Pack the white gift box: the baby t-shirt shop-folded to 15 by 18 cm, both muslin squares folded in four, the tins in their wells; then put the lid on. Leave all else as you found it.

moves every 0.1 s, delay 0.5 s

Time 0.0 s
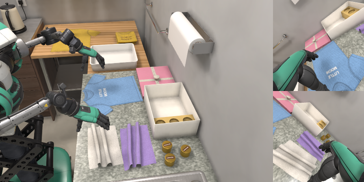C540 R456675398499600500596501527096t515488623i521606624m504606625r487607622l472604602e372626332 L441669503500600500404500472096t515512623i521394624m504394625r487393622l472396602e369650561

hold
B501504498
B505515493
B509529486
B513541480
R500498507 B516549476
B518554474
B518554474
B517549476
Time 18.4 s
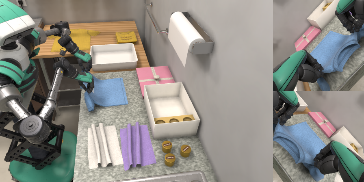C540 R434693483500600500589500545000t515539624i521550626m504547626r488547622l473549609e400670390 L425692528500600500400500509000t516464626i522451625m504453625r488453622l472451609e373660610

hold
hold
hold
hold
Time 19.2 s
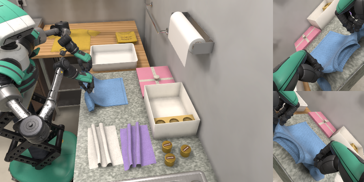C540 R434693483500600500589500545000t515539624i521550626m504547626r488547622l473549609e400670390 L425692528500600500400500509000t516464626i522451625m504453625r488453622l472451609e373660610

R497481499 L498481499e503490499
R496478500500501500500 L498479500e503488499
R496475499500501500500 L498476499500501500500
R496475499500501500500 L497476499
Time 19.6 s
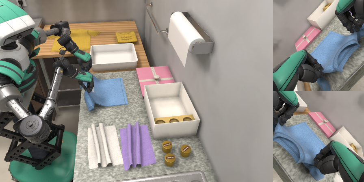C540 R434691482500600500589500545000t515539624i521550626m504547626r488547622l473549609e400669390 L425691528500600500400500509000t516464626i522451625m504453625r488453622l472451609e373660610

R496474499500502500500 L497475499
R495475499 L497475499
R494474499 L496474499
R494474499500501501500 L496475499
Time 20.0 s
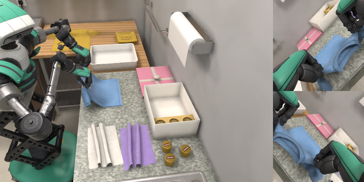C540 R432682482500600500590500544000t515539624i521550626m504547626r488547622l473549609e402666392 L424682528500600500400500509000t516464626i522451625m504453625r488453622l472451609e374656610

R495474499e505480503 L496475500
R495475499500501500500e502474500 L496475499
R494475498e500474499 L496475499
R494475498500501500500e500475500 L496475499
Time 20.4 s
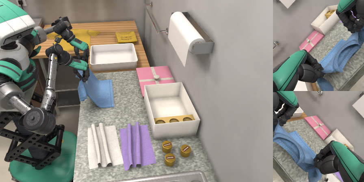C540 R431673482500600500591500542000t515539624i521550626m504547626r488547622l473549609e406662395 L423672528500600500401500510000t516464626i522451625m504453625r488453622l472451609e376652609

R494475499500502500500e499474501 L495475499e503485496
R494475499e498474501 L495475499e499480497
R494475499500501500500e496475500 L495475499e497477499
R493477499e496477500 L494478499e495477499
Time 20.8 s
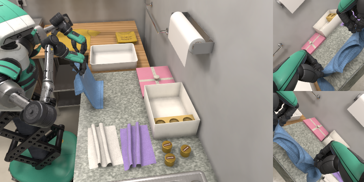C540 R428660481500600500591500540000t515539624i521550626m504547626r488547622l473549609e408654396 L421660527500600500401500510000t516464626i522451625m504453625r488453622l472451609e379647607

R494480499500501500500e495479500 L495480499e493479499
R496484499e493482498 L496483499
R497488499e495487499 L497488500
R498492499 L498492500
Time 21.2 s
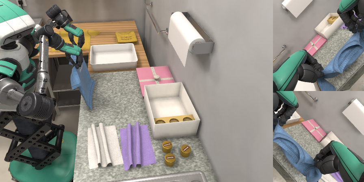C540 R426649481500600500592500539000t515539624i521550626m504547626r488547622l473549609e408643396 L419649527500600500401500510000t516464626i522451625m504453625r488453622l472451609e380640605

R499496500
hold
hold
hold
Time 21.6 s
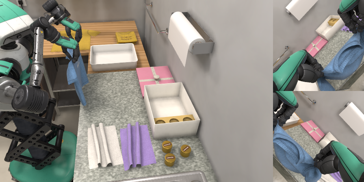C540 R423641480500600500593500537000t515539624i521550626m504547626r488547622l473549609e405634396 L417641526500600500401500510000t516464626i522451625m504453625r488453622l472451609e378631604

hold
hold
hold
hold
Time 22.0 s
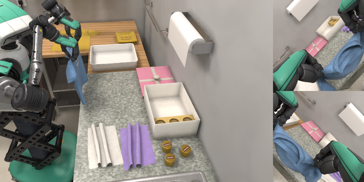C540 R423640480500600500593500537000t515539624i521550626m504547626r488547622l473549609e405632396 L416640526500600500401500510000t516464626i522451625m504453625r488453622l472451609e378631604

hold
hold
hold
hold
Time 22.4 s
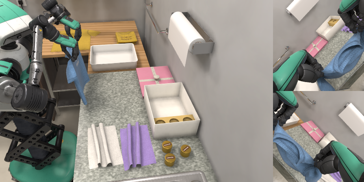C540 R423640480500600500593500537000t515539624i521550626m504547626r488547622l473549609e405632396 L416640526500600500401500510000t516464626i522451625m504453625r488453622l472451609e378631604

hold
hold
hold
hold
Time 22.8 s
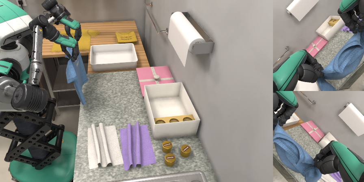C540 R423640480500600500593500537000t515539624i521550626m504547626r488547622l473549609e405632396 L416640526500600500401500510000t516464626i522451625m504453625r488453622l472451609e378631604

hold
hold
hold
hold
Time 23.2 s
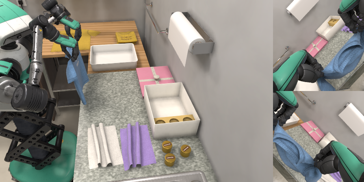C540 R423640480500600500593500537000t515539624i521550626m504547626r488547622l473549609e405632396 L416640526500600500401500510000t516464626i522451625m504453625r488453622l472451609e378631604

hold
hold
hold
R497499500 L498499500
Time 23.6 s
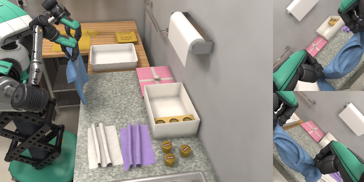C540 R423640480500600500593500537000t515539624i521550626m504547626r488547622l473549609e405632396 L416640526500600500401500510000t516464626i522451625m504453625r488453622l472451609e378631604

R495499499 L495500499
R491500498 L491500499e495496503
R488501498e494494495 L488500499e492493503
R485501498e491491493 L485501498e490491504
R484503498e493494494 L484503498e492494503
R486504498 L485503498
R488506498 L488506498
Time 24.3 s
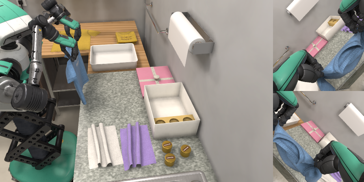C540 R422640480500600500593500538000t515539624i521550626m504547626r488547622l473549609e405632396 L416640526500600500401500510000t516464626i522451625m504453625r488453622l472451609e378631604

R493508499 L493508499
R497512499 L497512500
R501518500 L501518500
R504522501 L504522500
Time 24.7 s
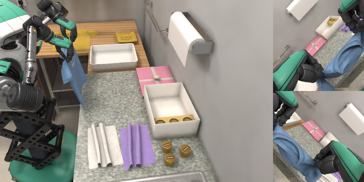C540 R416641479500600500593500537000t515539624i521550626m504547626r488547622l473549609e402629393 L410640526500600500401500510000t516464626i522451625m504453625r488453622l472451609e374628606

R508519501 L507519501
R511513501 L510514502
R515510502 L514510502
R519508503 L519508503
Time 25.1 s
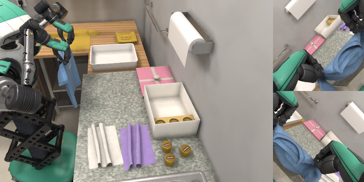C540 R412644479500600500593500537000t515539624i521550626m504547626r488547622l473549609e401631392 L406644525500600500401500510000t516464626i522451625m504453625r488453622l472451609e373629607

R523507503 L523507503
R525506503 L526506503
R526506504 L526507504
R526507504e503503503 L525507504
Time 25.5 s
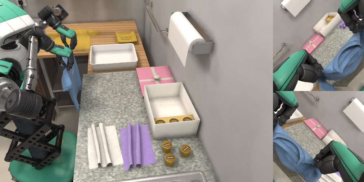C540 R415652479500600500593500538000t515539624i521550626m504547626r488547622l473549609e401635390 L408652525500600500401500510000t516464626i522451625m504453625r488453622l472451609e373633608

R523508503 L523508503
R521508503 L521508503
R521509503 L520510503
R521510503e506511505 L521510503
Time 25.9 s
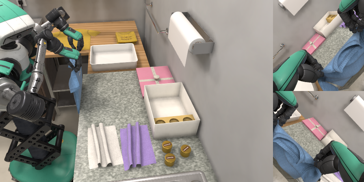C540 R424656480500600500593500537000t515539624i521550626m504547626r488547622l473549609e402638391 L417656526499600500401499510000t516464625i522451625m504453625r488453622l472451609e375636608

R520511503e505510504 L521510503
R520511503 L520511503
R520510502 L519511502
R519512502 L518512502
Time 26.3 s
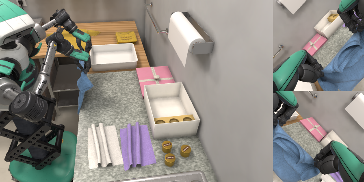C540 R436659482500600500593500538000t515539624i521550626m504547626r488547622l473549609e404640392 L429659528499600500401499510000t516464625i522451625m504453625r488453622l472451609e377639607

R519512503 L519512503
R519513503 L519512503
R519513503 L519513503
R519513502 L519513503
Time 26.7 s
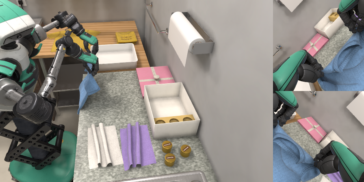C540 R445664483500600500593500538000t515539624i521550626m504547626r488547622l473549609e406644394 L439664530499600500401499510000t516464625i522451625m504453625r488453622l472451609e379642606

R518513502 L518513502
R518513502 L518513502
R517513502 L517513502
R517513503 L516514502
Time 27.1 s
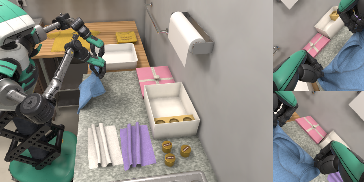C540 R453670485500600500593500538000t515539624i521550626m504547626r488547622l473549609e408646396 L447670531499600500401499510000t516464625i522451625m504453625r488453622l472451609e381645605

R516513503 L516513503
R515513502e503502504 L515513503
R513512502 L513512502e503503497
R512511502 L512511501e503501497
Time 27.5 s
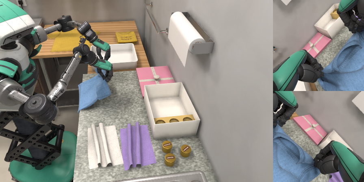C540 R462676485500600500593500538000t515539624i521550626m504547626r488547622l473549609e410649399 L455676532499600500401499510000t516464625i522451625m504453625r488453622l472451609e383647603

R511509501 L511509501
R509510501 L509510501
R508507501 L508507501
R506506501 L506506501
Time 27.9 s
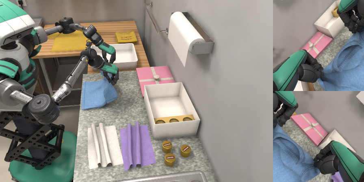C540 R469682487500600500593500538000t515539624i521550626m504547626r488547622l473549609e411651401 L462682533499600500401499510000t516464625i522451625m504453625r488453622l472451609e385650601

R504504500 L504504501
R502502500 L503502501
R501501500
L500500500
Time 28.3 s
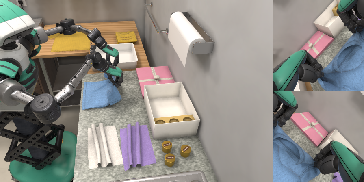C540 R473686487500600500593500538000t515539624i521550626m504547626r488547622l473549609e412653403 L467686533499600500401499510000t516464625i522451625m504453625r488453622l472451609e387651599

hold
hold
hold
hold
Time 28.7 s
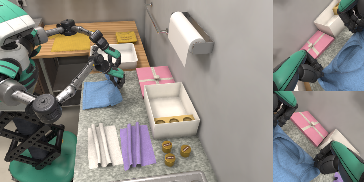C540 R476688488500600500593500538000t515539624i521550626m504547626r488547622l473549609e413653404 L470688534500600500401499510000t516464625i522451625m504453625r488453622l472451609e388652599

hold
R501500500 L501501500
R503502501 L503502500
R505504501500501500500 L505504501
R507506501 L506505501500500499500
R508508501500500499500 L508507501
R509509501501500498500 L510509501500500498500
R510509501 L510510501
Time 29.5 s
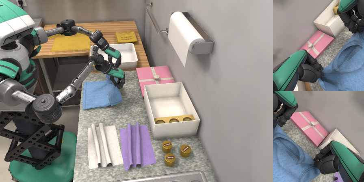C540 R476689488500600500593500538000t515539624i521550626m504547626r488547622l473549609e413654404 L470689534500600500401500510000t516464625i522451625m504453625r488453622l472451609e388652598

R511510502501501499500 L510511502499500498500
R511511502500501498500 L511511502
R511511502500500498500 L511511502500499498500
R510511501501500498500 L510511501500499498500
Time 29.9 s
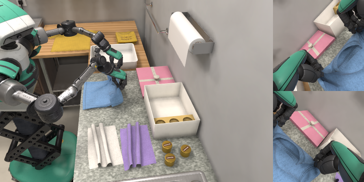C540 R479691488500600500593500537000t515539624i521550626m504547626r488547622l473549609e414655405 L472691534500600500401500510000t516464625i522451625m504453625r488453622l472451609e389654597

R510511500501501497500 L509511501500500497500
R509511501501501497500 L509511501500500497500
R509511501 L510512502500499498500
R510512501501500498500 L509512502500499498500
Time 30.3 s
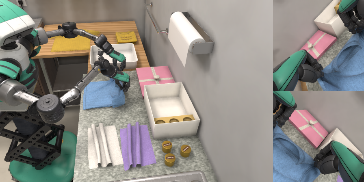C540 R484696489502600501593497536000t515539624i521550626m504547626r488547622l473549609e414657407 L478696535503600499401503510000t516464625i522451625m504453625r488453622l472451609e390656596

R510513501501501497500 L509512501500499497500
R509512501501501496500 L509512501499500496500
R508512501502501496500 L508512501499500496500e500503499
R507512501502501497500 L508511502500499496500
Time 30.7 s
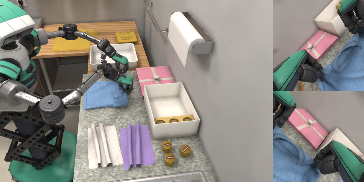C540 R489701489506600502593494536000t515539624i521550626m504547626r488547622l473549609e415660409 L482701535506600500401506509000t516464625i522451625m504453625r488453622l472451609e391659595

R507511501501500497500 L507511501500499496500
R506510501501500497500 L506511501
R505508501501501497500 L505509501500500497500
R504505501 L504505500
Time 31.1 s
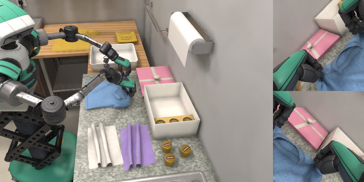C540 R493707490510599503593490535000t515539624i521550626m504547626r488547622l473549609e415662410 L487707536510600499401510508000t516464625i522451625m504453625r488453622l472451609e391662593

R502504500500500498500 L502503500
Re500498499 L501502500500499499500
hold
R500499500
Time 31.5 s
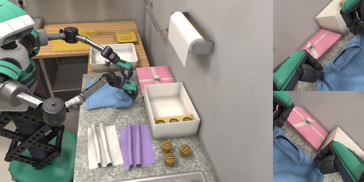C540 R496711490513599505593486534000t515539624i521550626m504547626r488547622l473549609e415665411 L490711537514599499401514507000t516464625i522451625m504453625r488453622l472451609e392663592

hold
hold
hold
R500499500500500501500 L499499500500500501500
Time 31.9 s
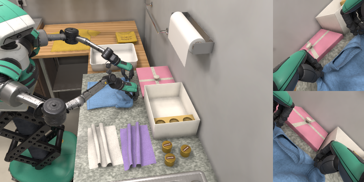C540 R498714490517598505593483534000t515539624i521550626m504547626r488547622l473549609e415666412 L491714537517599499402517507000t516464625i522451625m504453625r488453622l472451609e392664592

R500500500500500503500 L500499500500500502500
R501500500499500504500 L501500500500500504500
R501500500498501505500 L501501500500500506500
R501500500497501506500 L501500500501500507500
R501501501497500508500 L501500500501500508500
R501501500497500509500 L501500501501499509500
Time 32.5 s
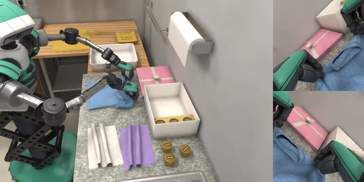C540 R498714491516599506593483534000t515539624i521550626m504547626r488547622l473549609e415665412 L491714537517599499402517507000t516464625i522451625m504453625r488453622l472451609e392664592

R501501501497501508500 L501501500500499509500
R501501500497501508500 L501501500500500509500
R501501500497500509500 L501501500501500509500
R501501500497500509500 L501500500501499509500
